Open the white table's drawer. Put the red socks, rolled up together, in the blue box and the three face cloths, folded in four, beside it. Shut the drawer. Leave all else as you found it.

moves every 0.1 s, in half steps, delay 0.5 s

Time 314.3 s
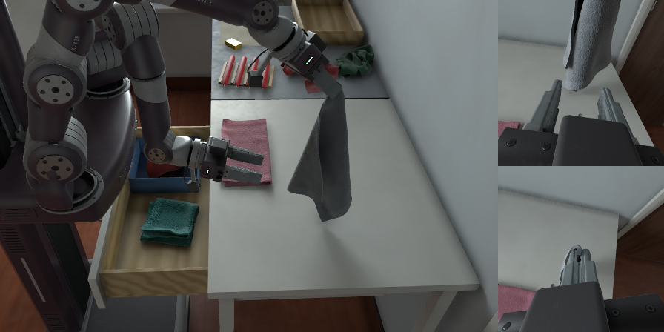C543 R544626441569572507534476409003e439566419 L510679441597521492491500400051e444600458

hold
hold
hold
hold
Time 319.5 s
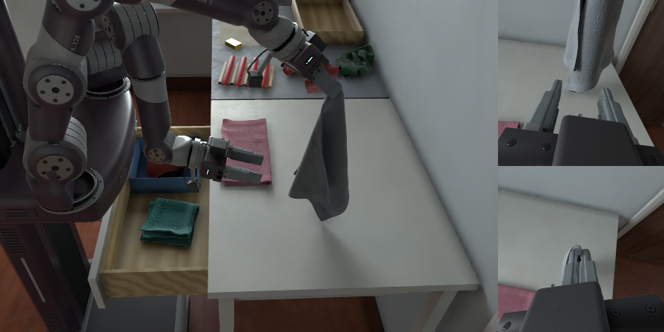C543 R544626441569572507534476409003e439566419 L510679441597521492491500400051e444600458

hold
hold
hold
hold
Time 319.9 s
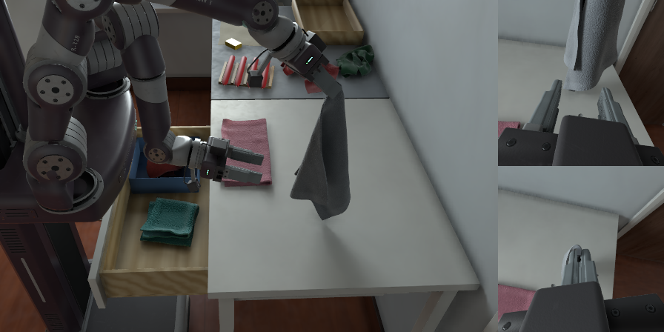C543 R544626441569572507534476409003e439566419 L510679441597521492491500400051e444600458

hold
hold
hold
hold
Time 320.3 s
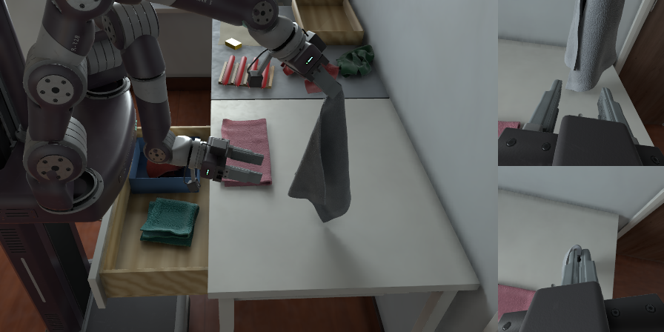C543 R544626441569572507534476409003e439566419 L510679441597521492491500400051e444600458

hold
hold
hold
hold
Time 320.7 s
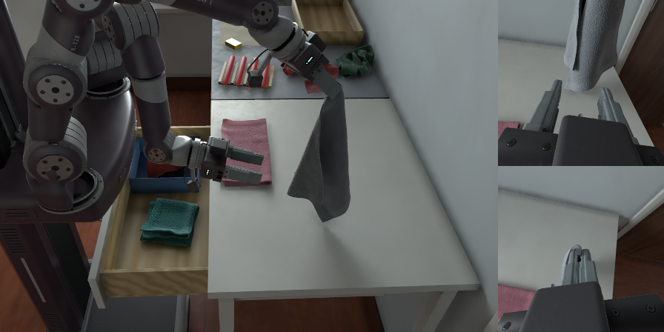C543 R544626441569572507534476409003e439566419 L510679441597521492491500400051e444600458

hold
hold
hold
hold
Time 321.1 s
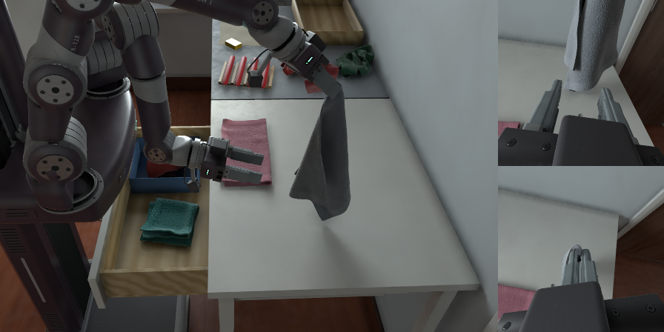C543 R544626441569572507534476409003e439566419 L510679441597521492491500400051e444600458

hold
hold
hold
hold
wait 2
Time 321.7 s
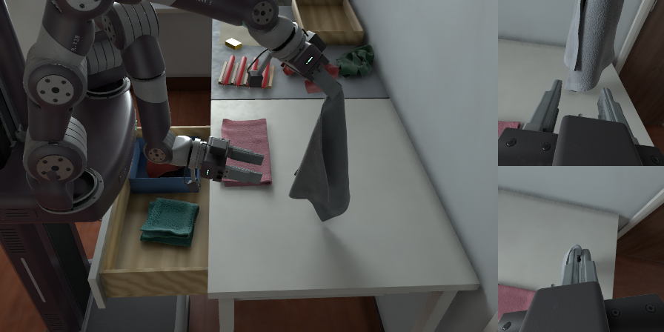C543 R544626441569572507534476409003e439566419 L510679441597521492491500400051e444600458

hold
hold
R498498501504504501500
R498498501508508500500
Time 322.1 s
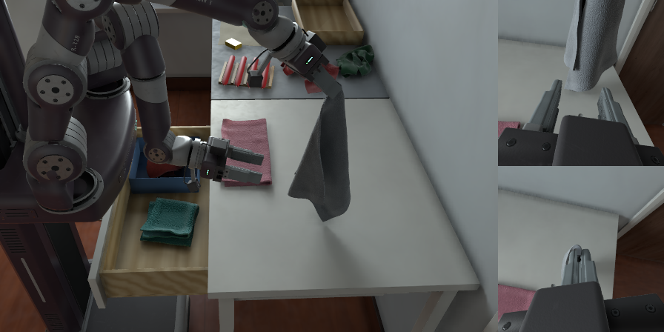C543 R544626441569572507534476409003e439566419 L510679441597521492491500400051e444600458

R498498501512514501500
R496498501516518502500
R498498501522522501500
R498498501526528502500
R498498501528532503500
